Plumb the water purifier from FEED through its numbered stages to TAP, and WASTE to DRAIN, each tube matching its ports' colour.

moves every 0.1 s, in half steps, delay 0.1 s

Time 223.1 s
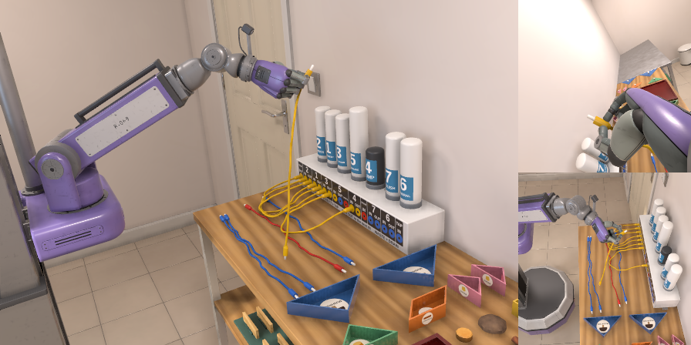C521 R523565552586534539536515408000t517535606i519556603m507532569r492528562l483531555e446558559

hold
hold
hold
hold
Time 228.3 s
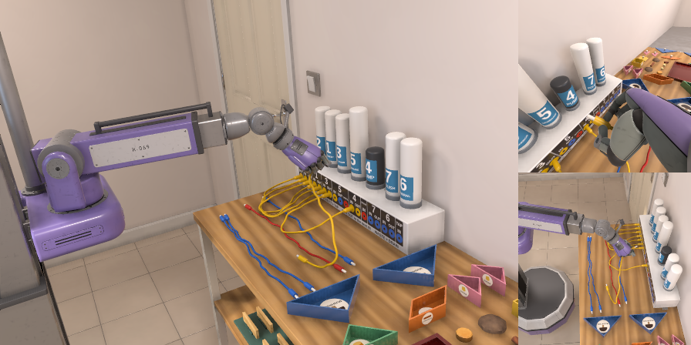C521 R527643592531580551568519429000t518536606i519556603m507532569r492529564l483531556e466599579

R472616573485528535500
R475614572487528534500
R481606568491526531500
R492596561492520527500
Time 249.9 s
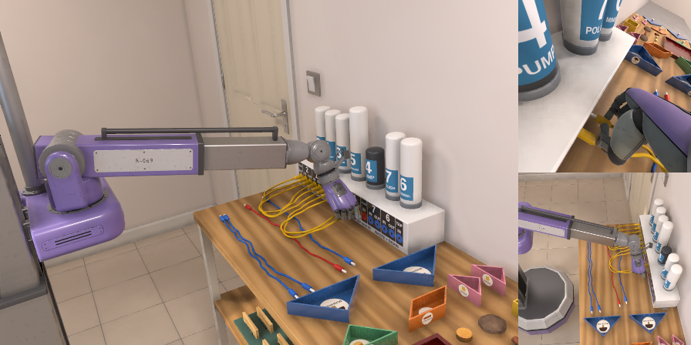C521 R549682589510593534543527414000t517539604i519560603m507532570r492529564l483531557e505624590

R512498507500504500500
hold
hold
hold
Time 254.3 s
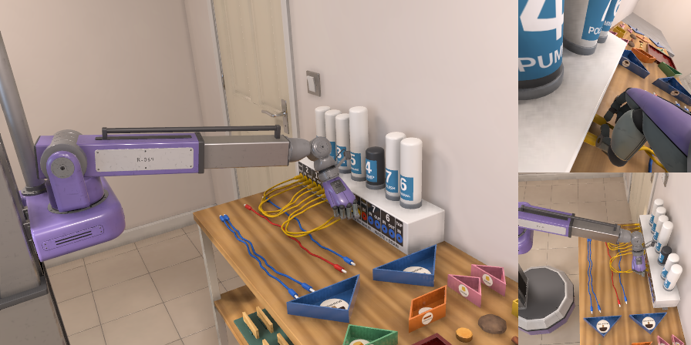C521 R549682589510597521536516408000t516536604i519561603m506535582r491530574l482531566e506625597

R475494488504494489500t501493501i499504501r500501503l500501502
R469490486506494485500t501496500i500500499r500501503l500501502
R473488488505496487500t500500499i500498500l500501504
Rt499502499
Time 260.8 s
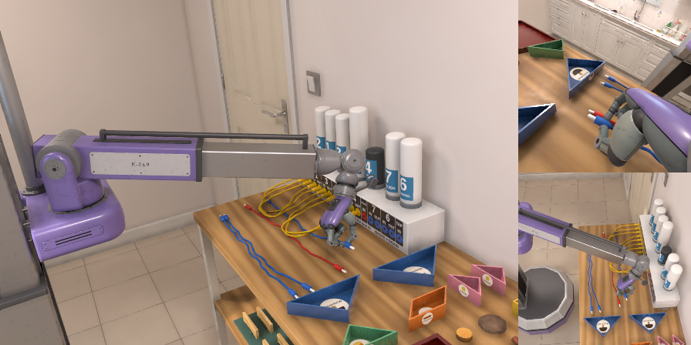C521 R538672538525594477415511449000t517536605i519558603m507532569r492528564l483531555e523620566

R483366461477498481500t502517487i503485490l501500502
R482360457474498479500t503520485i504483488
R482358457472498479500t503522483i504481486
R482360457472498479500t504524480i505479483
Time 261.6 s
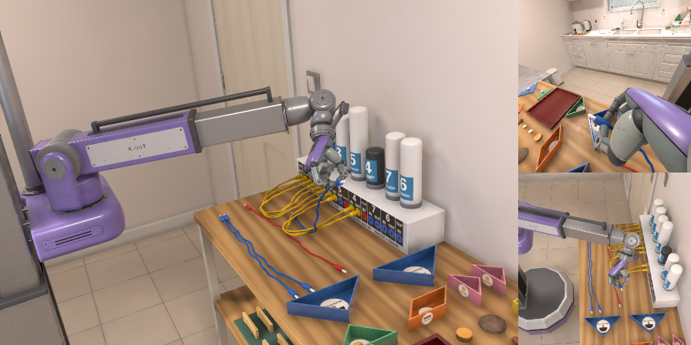C521 R533619522549571450419516443000t518537605i519557603m507532569r492528564l483531556e504584564

R483360455472500477500
R482358457472500477500
R482358457473500475500
R483362461475500476500
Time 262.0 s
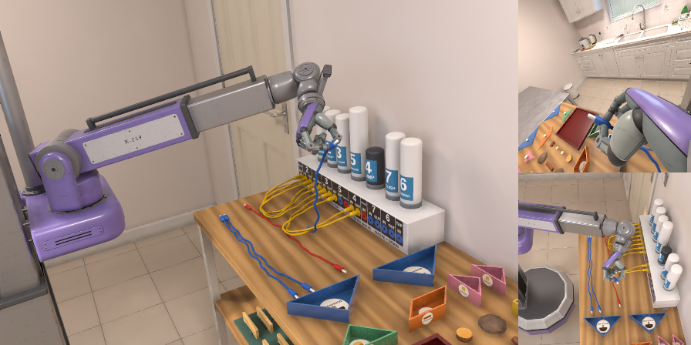C521 R530592513559554440422518440000t518537605i520557603m507532569r492528564l483531556e497568561

R482368468475500476500
R480386490478498479500
R478412524483496483500
R475442567489492489500
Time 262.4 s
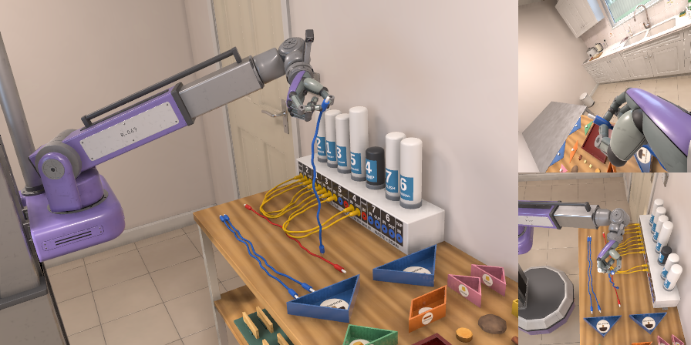C521 R527569511566537435425521437000t518537605i520557603m507532569r492528564l483531556e490556562

R473472605494490493500
R468492629497488497500
R469500640498486499500
R466502646500486500500
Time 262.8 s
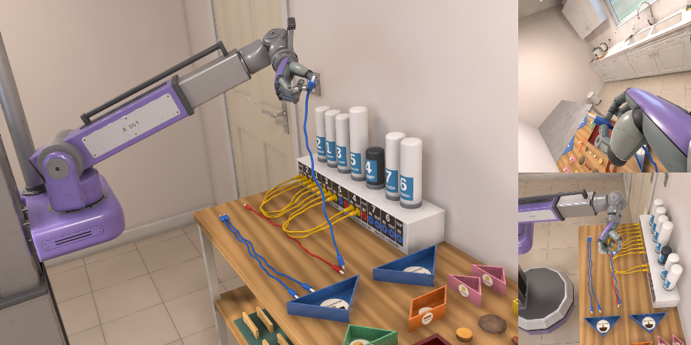C521 R522566530571533438430521431000t518537605i520557603m507532569r492528564l483531556e484555575

R469504644500486500500
R468506646500486500500
R469506644500486500500t504526475i505478482
R475514629501484503500
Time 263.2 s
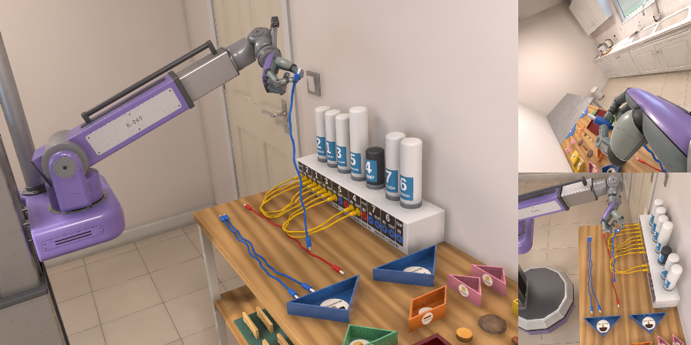C521 R516567561577533445438520425000t518537605i519557603m507532569r492528564l483531556e472556602

R486532604503480508500
R501560566506474513500
R516588525506468519500
R530610490506462524500
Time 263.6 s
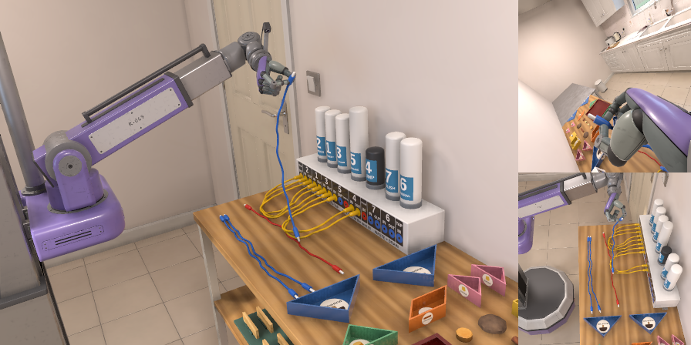C521 R515577577582540458449518416000t518537605i519557603m507532569r492528564l483531556e466563611

R538624467505460527500
R542632458504458529500
R543634454503458531500
R543632454504456534500
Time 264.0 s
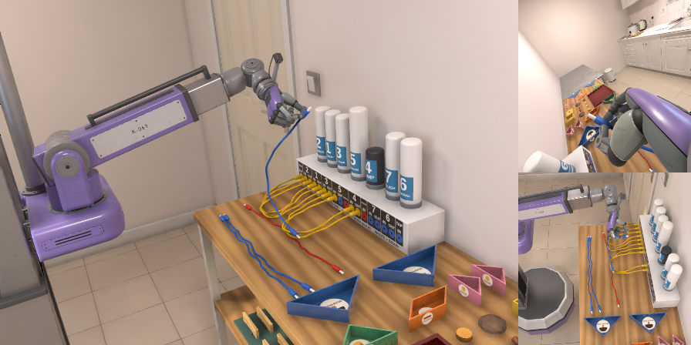C521 R523602571581555481470512405000t518537605i519557603m507532569r492528564l483531556e466579599

R544632457504456534500
R543630459504456536500
R545630461505456538500
R547628460504456540500
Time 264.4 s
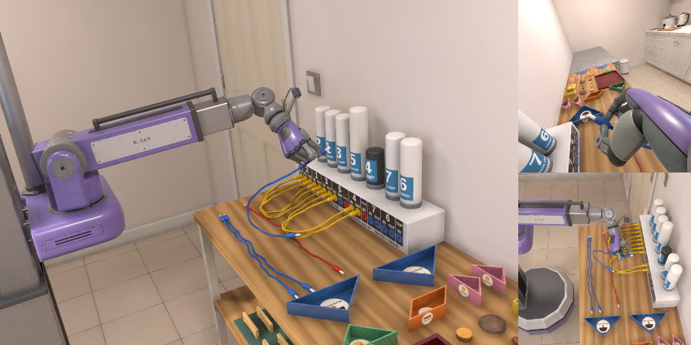C521 R530625565571571501492510401000t518537605i519557603m507532569r492528564l483531556e469589588

R549628461502456539500i505479483
R549630461498456540500
R549630461496456539500
R548624465495458537500
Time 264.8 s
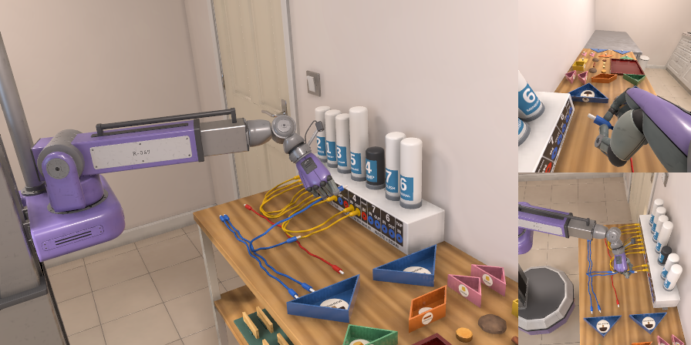C521 R538650559547586518517511402000t517537605i519557603m507532569r492528564l483531556e480603575

R548618469494460534500
R550604480492468527500
R552586492493478519500
R549562506496488509500
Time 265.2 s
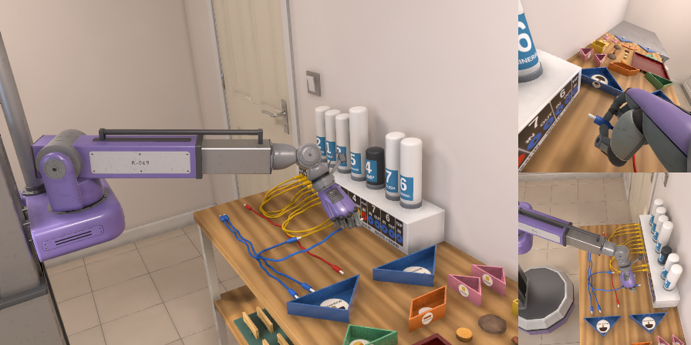C521 R548674554522595523539513409000t517537605i519557603m507532569r492528564l483531556e498620566

R544544513499494504500
R536528513
R524518511t504523478i504482487l500501500
R512508507t503520482i503485491m500499499r500500498l500500499
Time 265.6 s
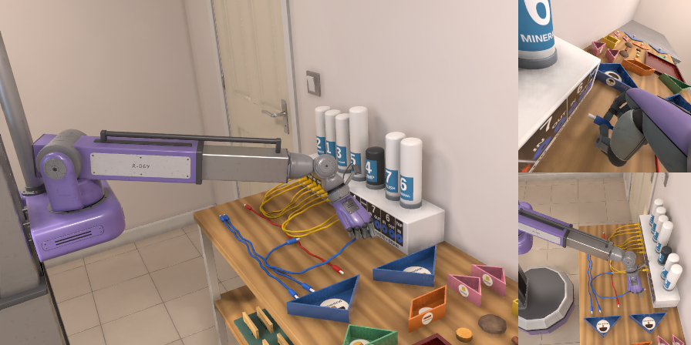C521 R556681557519595523541513410000t518537605i519557603m507532569r492528564l483531556e506626567

Rt503516486i502489495r500500497
Rt502513488i502491496r500500498
Ri502489494m500501500r500500499l501500501
hold
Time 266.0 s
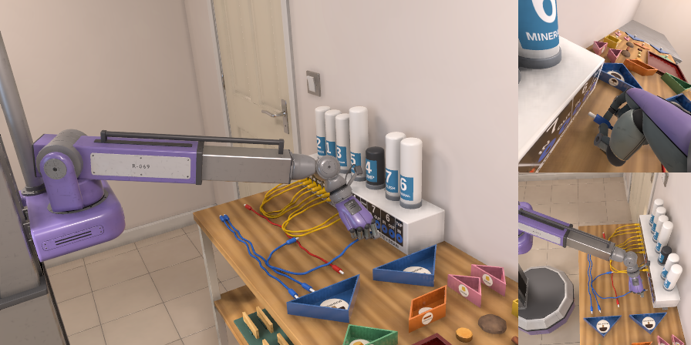C521 R556682557520595523541513410000t519538604i520560606m507532568r492528562l483531555e507627568

Rt500512490i501487492m500501501r499501500l501500502
hold
hold
hold
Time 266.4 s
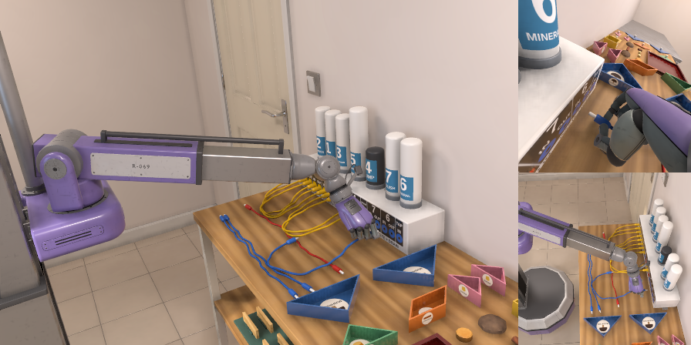C521 R556682557520595523541513410000t519537603i519560605m507532569r492529563l483531556e507627568

R509498505499496504500
R516498508498490506500
R522498510497488507500
R519498507498490506500
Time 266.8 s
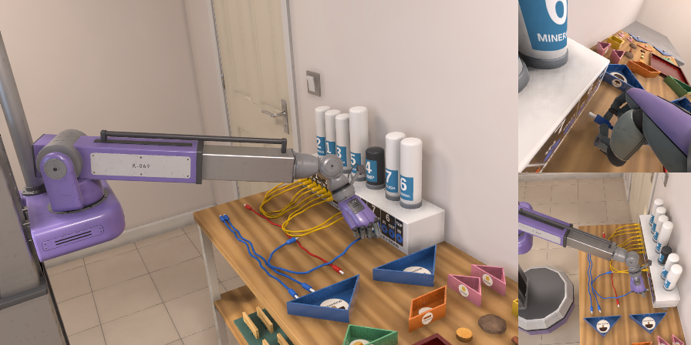C521 R558682558516596523544513411000t518537603i519560605m507532569r492529563l483531556e509627568

R517496506
R513496505
R509498504
R507498503
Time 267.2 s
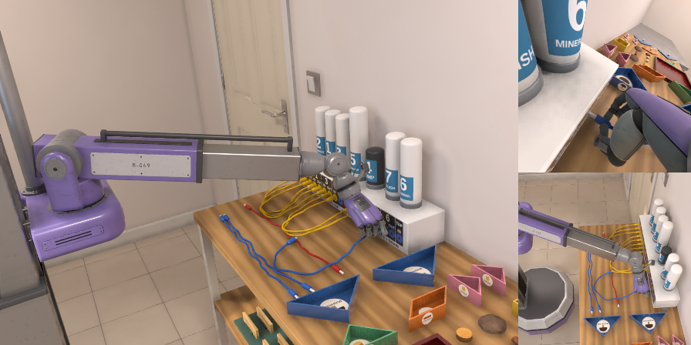C521 R562682559514596522547514413000t518537603i519560605m507532569r492529563l483531556e514626569

hold
hold
Rt502515489i503484489r500500499
Rt502517487i504482487
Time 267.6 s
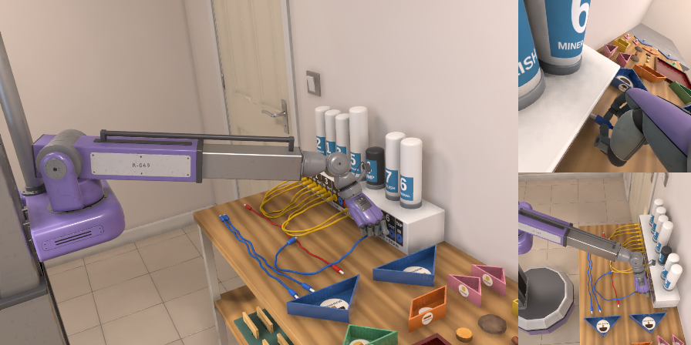C521 R562682560514596522547514413000t518537603i519560605m507532569r492529563l483531556e514626569

Rt503520485i505480485
R503498503t503523481i505477481
R507498505t504525479i506476480
R509496505t504525478i506477481
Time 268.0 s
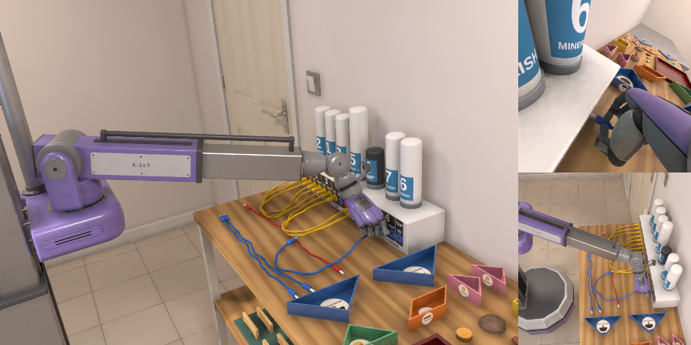C521 R563682560514596522547514413000t517537604i519558603m507532569r492529563l483531556e515626570

R510496508498502499500
R510498508498504499500t504525477i505478482
hold
hold
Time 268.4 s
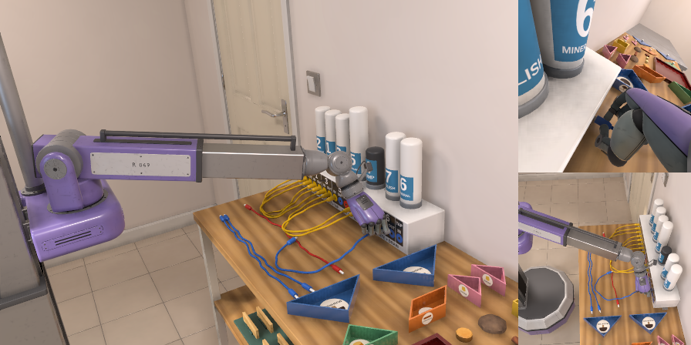C521 R564681560515597522545513412000t517537604i519558603m507532569r492529563l483531556e516626571

hold
Rt503515490i503487492
Rt501500500i499500500r500500499l500500499
Rt500499500i500501500r500500499l499500500
R505500504r500500501l500500501
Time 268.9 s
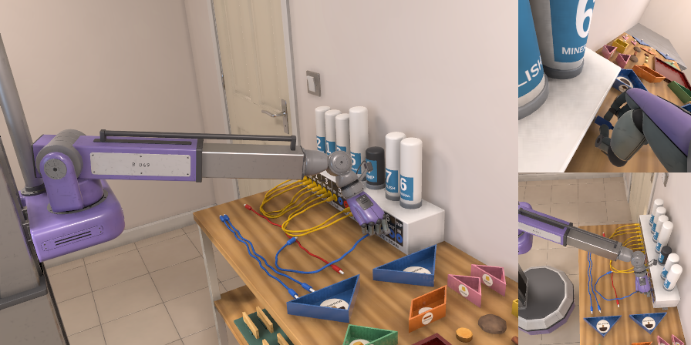C521 R564681560515596522545513412000t517537605i519560604m507532569r492529563l482531555e516626571

Rt500499499i500500499r500500501l500500501
Rt500498500i500501500l501500500
Rt500494500i500504501m500500501l501500501
Ri499506501m500500503r499501505l501500505
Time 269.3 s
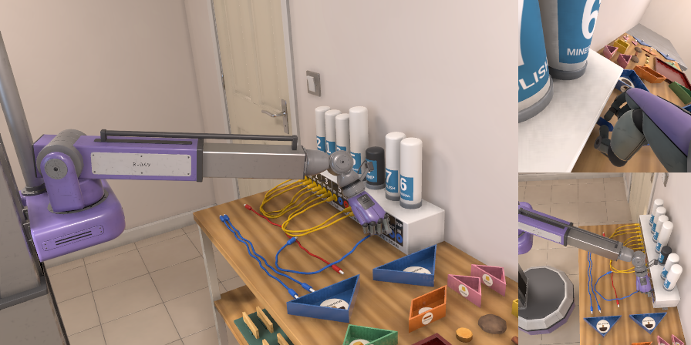C521 R565682561515597521545513412000t517534604i519561603m507532570r492529564l483531556e517626571

Ri499505502m500502511r499501506l500501510
Ri499502501m500503510l500500507
R491500495499502504500t501500500m500503511r500502508l500500506
R477502487496506509500m499502507r500501507l500501506
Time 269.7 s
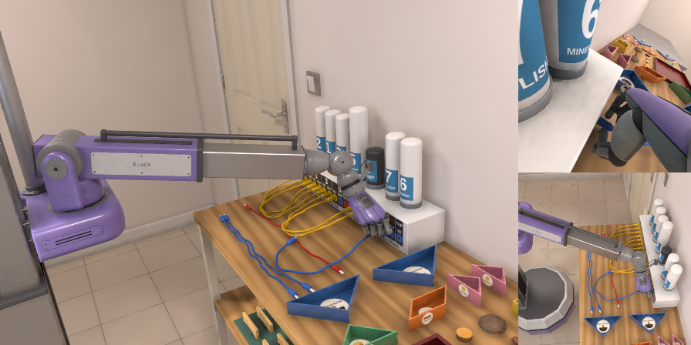C521 R565682561514597521545513412005t517530604i518566605m507534579r492530571l482531563e517626571

R471502485496508509500t501504500i501497500m499502507r500501506l500502507
Rt500505500i501495499
R491498496m500501502
R498498499499500502500i501495499
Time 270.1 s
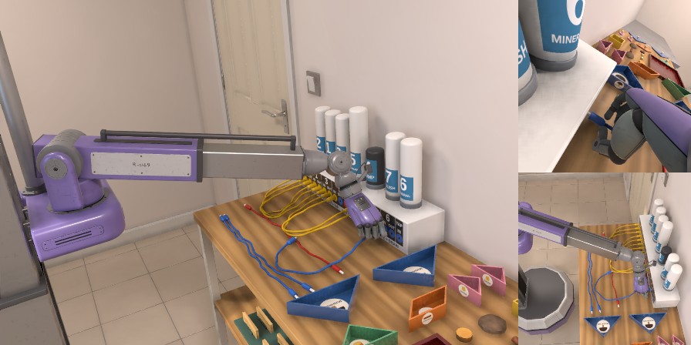C521 R561682559511598519541513410000t518534604i519561605m506536587r492531578l482532570e516626571

Ri500495499
Rt500501500i500495499
Rt500502500i500495499
Rt500504500i500500499
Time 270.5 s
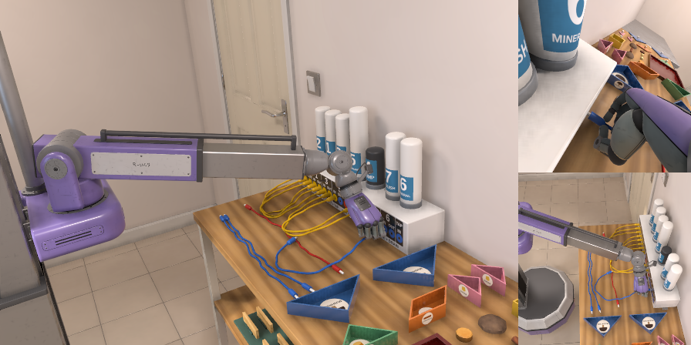C521 R561682559510598519541513410000t517536605i519557604m506536587r492531578l482532570e516626571

Rt501503498i501496498
Rt502512491i503488491m500499497r500499497l501499498
Rt503520484i505480484m500498496r500499496l501499496
Rt504525481i506478481m500498496
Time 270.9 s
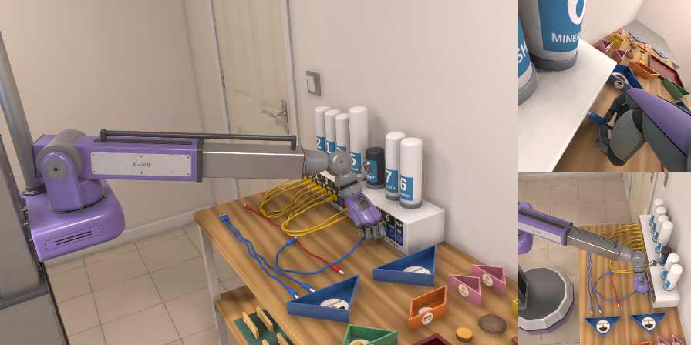C521 R560682559510598519541513410000t517537604i520554602m506536584r492530577l483531568e516626571

R504498501t505527478i506478479m500498496r500499496l502499496
R511498506500502500500t505527477m500498496r500499496l502500496
R517498511501506498500t505527477i506478479m500499496r500499496l501500496
R520498516501510498500m500499496r500499496l501499496
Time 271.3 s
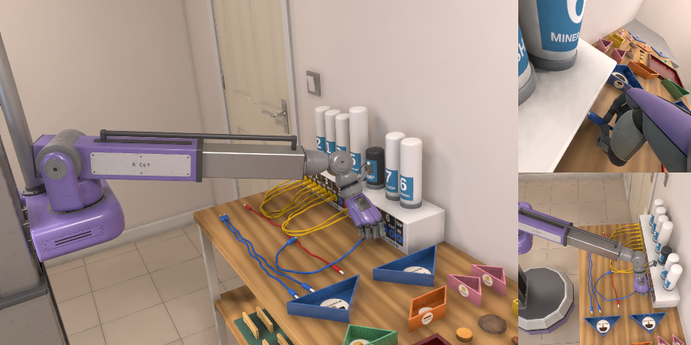C521 R561683558510598519539513409000t516539605i520554602m506533580r492529573l484531563e517626571

R523498519499512497500t506527476i506478478m500499496r500499496l500499496
R523500519498512499500m500499496r500499496
R520502516500510500500m500499496r500499496l500500498
Rm500499496r500499496l500501498
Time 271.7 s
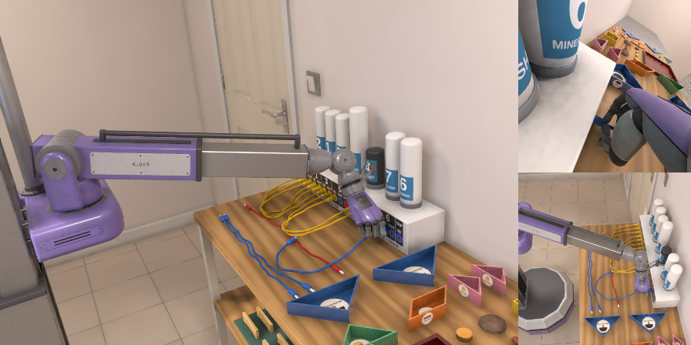C521 R562682559512598517532513406000t515539605i520554603m507533576r492528569l484530559e519627573

R518502515500500500500
R517502517i506477477m500500497r500500497l500501499
hold
hold
R513500511500494500500t507524480i505479480r500501500l500500501
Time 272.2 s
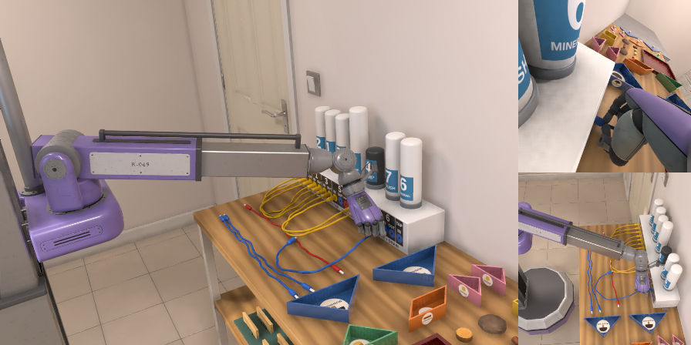C521 R562682559512598518531513406000t514540605i519554603m507532571r492528565l483531557e520627574

R507498505500490500500t505513490i502489491m500502505r499501505l500500506
R500498500500488500500t503498498i499504500m500503513r499503510l500501510
R497498501t502491501i498510502m500503510r499502509l499501508
R494498500501494498500t503489502i498511503m500503509r500502506
